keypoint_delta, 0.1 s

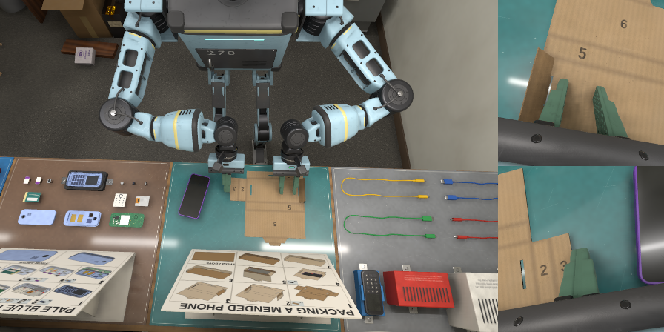R -74 911 294, -3 82 -57, -100 -2 3, 0. L 130 915 287, -1 82 -58, -100 0 2, 32. Base. Camera 932, 0 93 38, 100 0 0

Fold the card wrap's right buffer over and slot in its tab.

R503496500502500499502500499 L500505499504501502495502502 B500500500
